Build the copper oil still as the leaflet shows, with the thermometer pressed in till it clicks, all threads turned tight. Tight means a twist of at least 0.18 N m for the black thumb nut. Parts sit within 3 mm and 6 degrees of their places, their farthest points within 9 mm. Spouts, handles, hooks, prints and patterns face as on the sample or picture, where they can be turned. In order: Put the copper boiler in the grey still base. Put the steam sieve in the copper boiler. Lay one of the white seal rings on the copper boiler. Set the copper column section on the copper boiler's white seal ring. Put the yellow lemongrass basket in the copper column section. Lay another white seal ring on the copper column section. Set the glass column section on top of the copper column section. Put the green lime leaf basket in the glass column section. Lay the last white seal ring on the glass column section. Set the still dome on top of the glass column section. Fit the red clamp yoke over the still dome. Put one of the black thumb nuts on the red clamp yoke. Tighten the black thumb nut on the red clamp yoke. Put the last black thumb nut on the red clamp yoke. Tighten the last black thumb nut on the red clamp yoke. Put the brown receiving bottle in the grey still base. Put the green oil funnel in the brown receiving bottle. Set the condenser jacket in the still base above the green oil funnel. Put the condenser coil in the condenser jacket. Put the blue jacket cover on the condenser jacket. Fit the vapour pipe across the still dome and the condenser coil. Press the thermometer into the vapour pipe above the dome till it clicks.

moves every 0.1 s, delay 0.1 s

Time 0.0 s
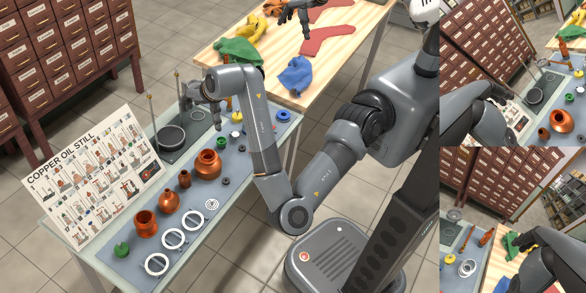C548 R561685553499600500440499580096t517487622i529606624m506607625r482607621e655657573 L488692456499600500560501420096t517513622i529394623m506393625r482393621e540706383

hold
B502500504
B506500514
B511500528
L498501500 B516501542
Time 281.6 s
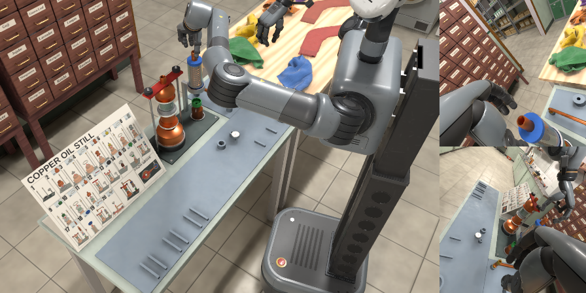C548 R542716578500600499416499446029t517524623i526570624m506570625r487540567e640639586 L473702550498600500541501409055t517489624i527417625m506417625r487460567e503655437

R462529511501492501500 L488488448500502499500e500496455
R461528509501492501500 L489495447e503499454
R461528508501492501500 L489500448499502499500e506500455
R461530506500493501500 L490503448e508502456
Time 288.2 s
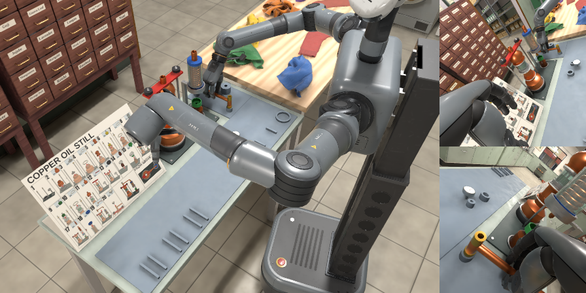C548 R492777577500600501443500418015t517531623i525563625m506562625r487540566e589703599 L452708437499600500529500404055t517489624i527417625m506417625r487460567e534657372

Rt500502500i500495500m500495500
Rt500499500i500495500m500500499
Rt501506498i500498499m500497498
Rt502520493i499493497m500492496r500501498
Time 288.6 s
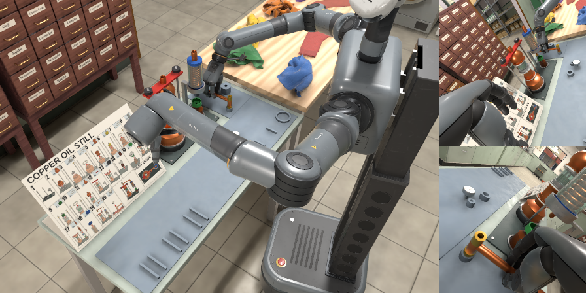C548 R492777577499600501443500418011t516532624i525558625m506559624r487540566e589703599 L452708437499600500529500404055t517489624i527417625m506417625r487460567e534657372

Rt504530488i499488495m500487494r500500497
Rt504531486i499486494m500485493
Rr500500497
Rt504529487i499485494r500500497
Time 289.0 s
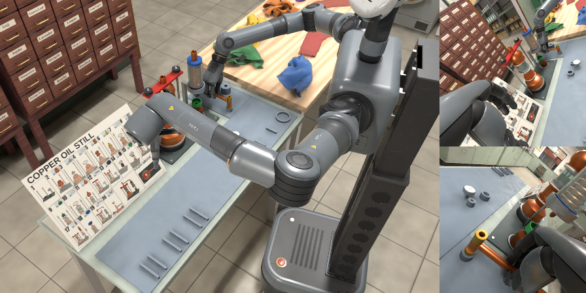C548 R492777577500600501443500418007t516535623i525559624m506558624r487540564e589703599 L452708437499600500529500404055t517489624i527417625m506417625r487460567e534657372

hold
Rr500500497
hold
R500498500
Rr500501498
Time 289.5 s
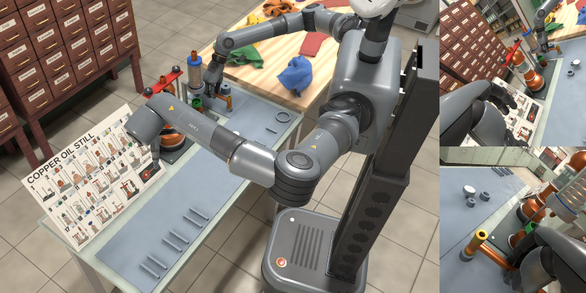C548 R492777577500600501443500418007t516535623i525559624m506558624r487540560e589703599 L452708437499600500529500404055t517489624i527417625m506417625r487460567e534657372

hold
hold
R500486500500502500500r500501498
R500472500500503500500
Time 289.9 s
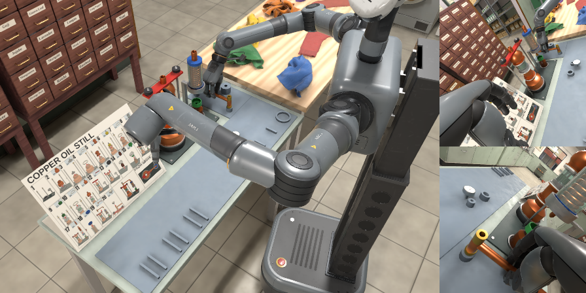C548 R492777577500600501443500418007t516535623i525559624m506558624r487541558e589703599 L452708437499600500529500404055t517489624i527417625m506417625r487460567e534657372

R500460500500507500500
R500454499500512500500
R500453499500515500500e513474509
R501456499500516500500e514472508
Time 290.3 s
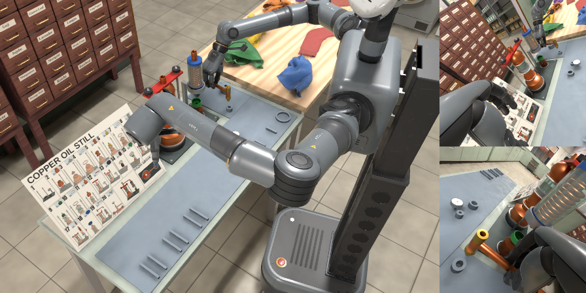C548 R492759577500600501432500427007t516535623i525559624m506558624r487542556e595693604 L452708437499600500529500404055t517489624i527417625m506417625r487460567e534657372

R500457498500516500500
R500457497499517500500
R499456495499517500500
R500457494500516500500
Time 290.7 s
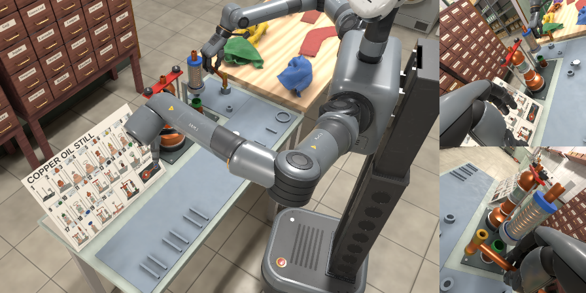C548 R492742576499600501417500444007t516535623i525559624m506558624r486542556e599685605 L452708437499600500529500404055t517489624i527417625m506417625r487460567e534657372

R499457492500516500500
R499457491500517500500
R499458491500517500500 L500500500
R498458489500517500500
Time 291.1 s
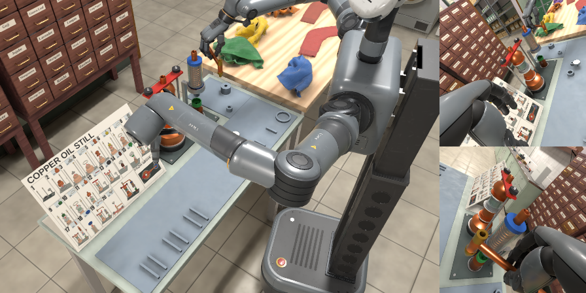C548 R492721573500600501405500470007t516535623i525559624m506558624r486542556e601676606 L452708437499600500529500404055t517489624i527417625m506417625r487460567e534657372

R496459487500517500500
R493460485500516500500
R489462483500516500500
R485465480500517500500e468493493
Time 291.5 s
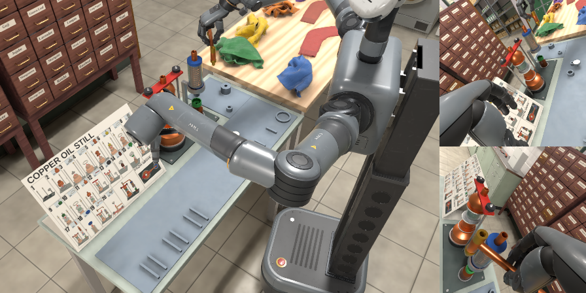C548 R490705568499600501400500492007t516535623i525559624m506558624r486542556e597673605 L452708437499600500529500404055t517489624i527417625m506417625r487460567e534657372

R480470477500517500500e461492489
R476475475500516500500
R473480474500516501500
R471485473500517501500
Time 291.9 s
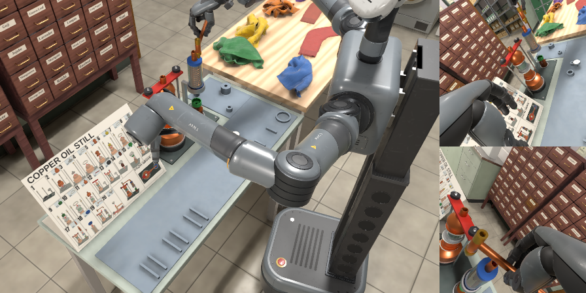C548 R480691557500600501402500521007t516535623i525559624m506558624r486542556e575670598 L452708437499600500529500404055t517489624i527417625m506417625r487460567e534657372

R470489471500516500500
R470493470501516500500
R472502470501517501500
R476511472500515501500
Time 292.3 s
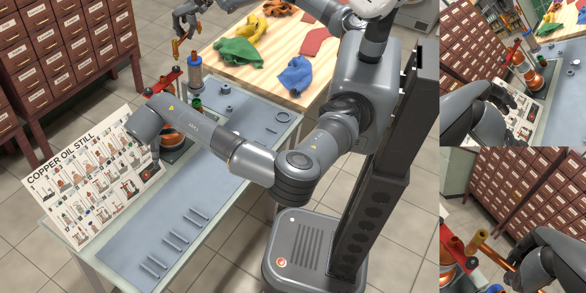C548 R467687544500600501411499546007t516535623i525559624m506558624r486542556e556668584 L452708437499600500529500404055t517489624i527417625m506417625r487460567e534657372

R485517481500509501500
R494518492e494505494
R499512499500501500500e500502500
R501504501
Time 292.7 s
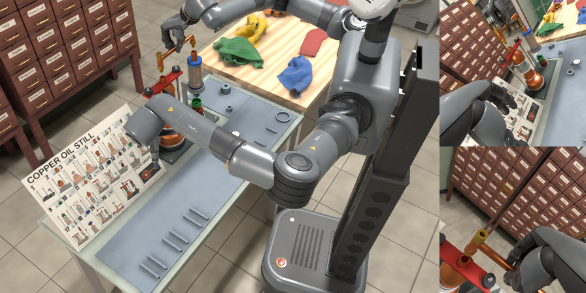C548 R461693536500600502417499556007t516535623i525559624m506558624r486542556e551670579 L451708437499600500529500404055t517489624i527417625m506417625r487460567e534657372

hold
hold
hold
hold
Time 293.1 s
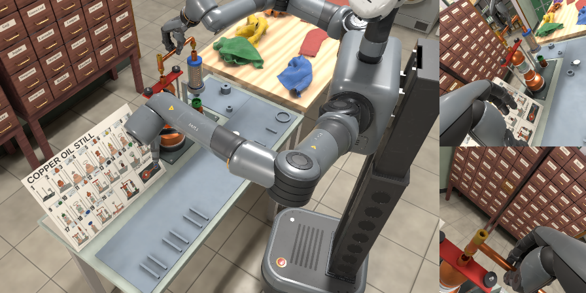C548 R461695537500600502417499556007t516535623i525559624m506558624r486542556e551670578 L452708437499600500529500404055t517489624i527417625m506417625r487460567e534657372

hold
R501499500
hold
R501499499
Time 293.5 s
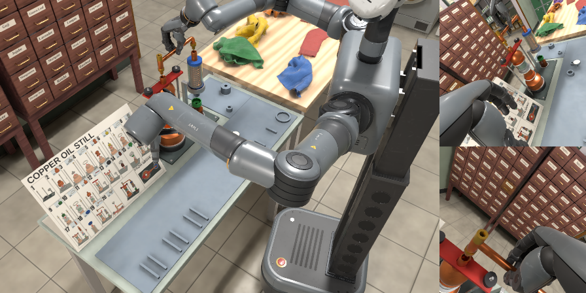C548 R461695537500600502417499556007t516535623i525559624m506558624r486542556e551670578 L452708437499600500529500404055t517489624i527417625m506417625r487460567e534657372

hold
R501499500
hold
hold
R501502500500500501500
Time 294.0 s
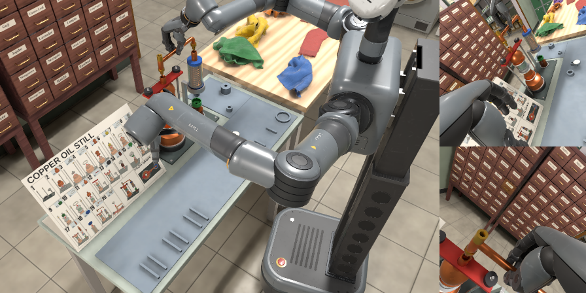C548 R461695537500600502417499556007t516535623i525559624m506558624r487542556e551670579 L452708437499600500529500404055t517489624i527417625m506417625r487460567e534657372

R502505500501499501500
R502506501
R501505501t505529487i499484493r500501500
R501503500
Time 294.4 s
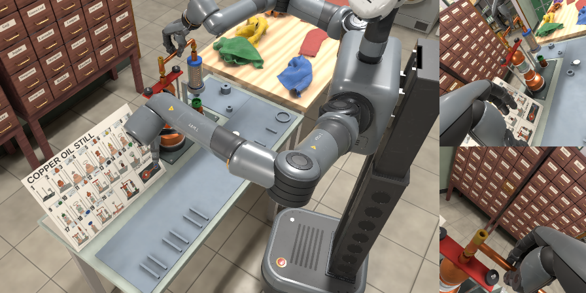C548 R462698537499600502417498555007t516535623i525559624m506558624r486542556e552671580 L452708437499600500529500404055t517489624i527417625m506417625r487460567e534657372

hold
hold
hold
R500500500
R500501500
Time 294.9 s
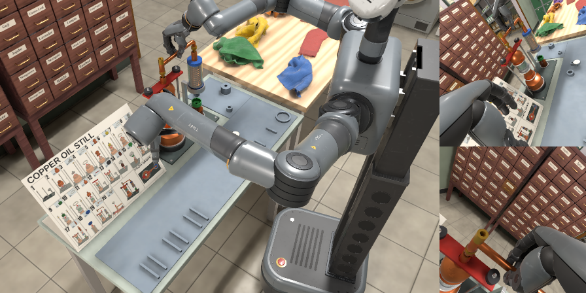C548 R462698537499600503417498555006t516535623i525558624m506558624r486543556e552671580 L452708437499600500529500404055t517489624i527417625m506417625r487460567e534657372

R500503500
R500504500501500500500
R500505500
R501505500
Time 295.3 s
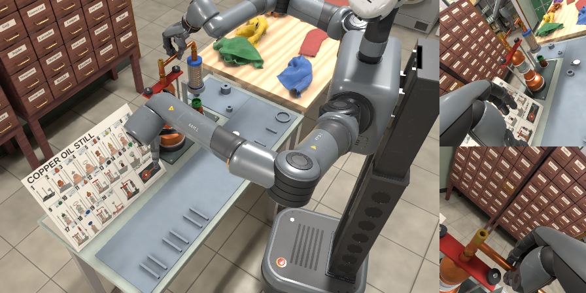C548 R461700537499600503417497555006t516535623i525558624m506558624r486543556e552672579 L452708437499600500529500404055t517489624i527417625m506417625r487460567e534657372

R501505500
R500504500
hold
hold
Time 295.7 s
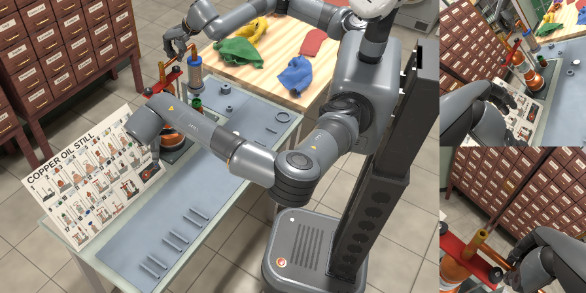C548 R462702537499600503417497555006t517535623i525558624m506558624r486543556e552673580 L452708437499600500529500404055t517489624i527417625m506417625r487460567e534657372

hold
hold
hold
hold
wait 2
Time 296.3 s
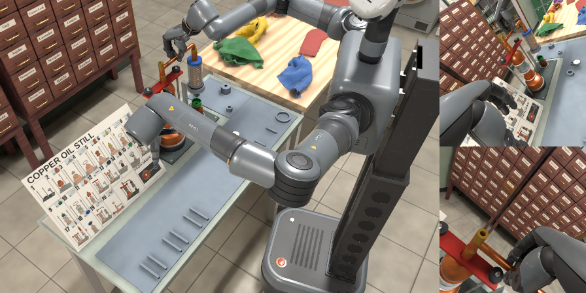C548 R462702537499600503417497555006t517535623i525558624m506558624r486543556e552673580 L452708437499600500529500404055t517489624i527417625m506417625r487460567e534657372

Rt504523491i499487495m500488495
Rt501509497i500495498m500495498
Rt500499500i500501500m500501500
Rt500499500i500501500
Rt500499500i500502500m500502500
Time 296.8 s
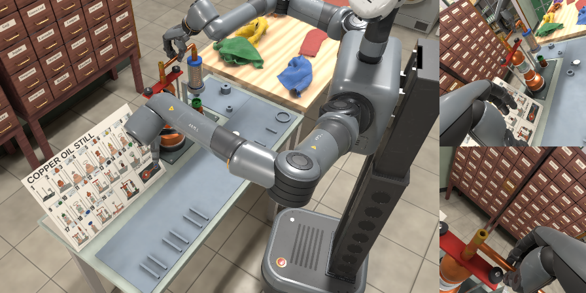C548 R462702537499600503417497555009t517534623i525559624m506559624r486543556e552673580 L452708437499600500529500404055t517489624i527417625m506417625r487460567e534657372

Rt500499500i500502500m500502500
Rt500496500i500505500m500505500r500500501
Rt500495500r500499505
Rt500496500r500497506
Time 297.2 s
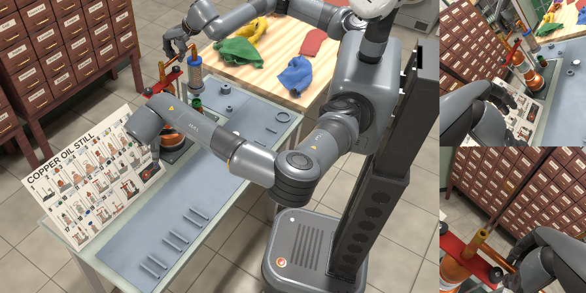C548 R462702537499600503417497555016t516531623i525563624m506563624r486543557e552673580 L452708437499600500529500404055t517489624i527417625m506417625r487460567e534657372

Rr500498507
Rr500499505
R500493500r500500504
R500484500
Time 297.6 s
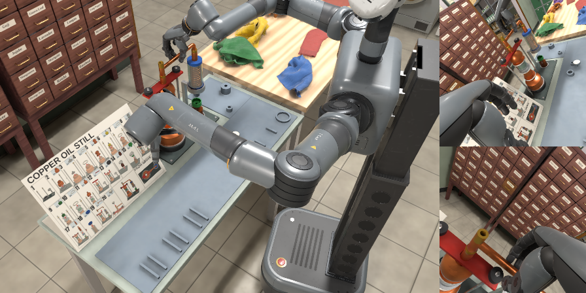C548 R462701537499600503417497555020t516528623i525565624m506565625r487541565e552673580 L452708437499600500529500404055t517489624i527417625m506417625r487460567e534657372

R500482500
R501485500r500500501
R501490500
hold
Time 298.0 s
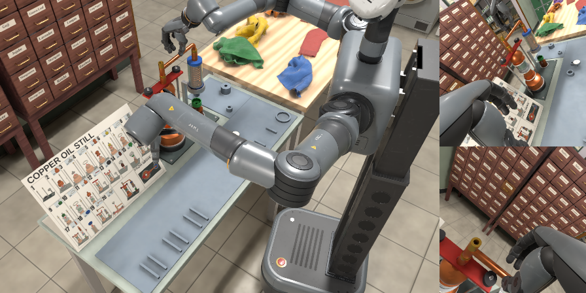C548 R462694537499600503417497555021t516528623i525565624m506565625r487541567e551670579 L452708437499600500529500404055t517489624i527417625m506417625r487460567e534657372

hold
hold
hold
R507493496t500497500i500503500m500503500
R516487491500498500500t500492500i501509500m500509500
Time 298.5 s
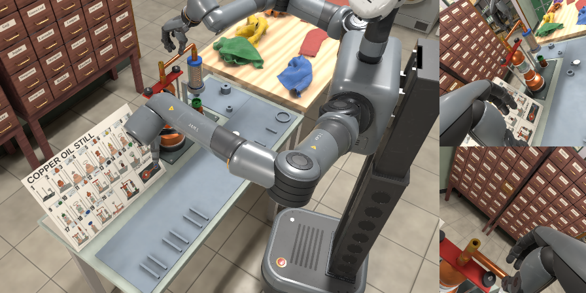C548 R463693536499600503417497555021t516528623i525566624m506565625r487541567e551670579 L452708437499600500529500404055t517489624i527417625m506417625r487460567e534657372

R529493485500495500500t500486500i501514500m500514500e509497510
R538505481499494500500t500484500i502516500m500517500e513500514
R537519481499493499500m500512500e512510514
R532531482500493499500e511514513
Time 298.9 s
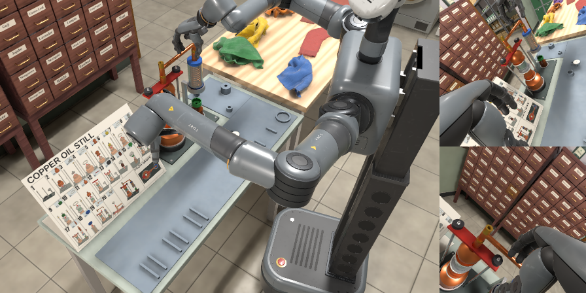C548 R477695529498600503412497548054t516512623i527582624m506583625r487541567e556671584 L452708437499600500529500404055t517489624i527417625m506417625r487460567e534657372

R527539484500493499500e510517511
R524542486499492499500
R522543488499492499500
R522544490500493499500
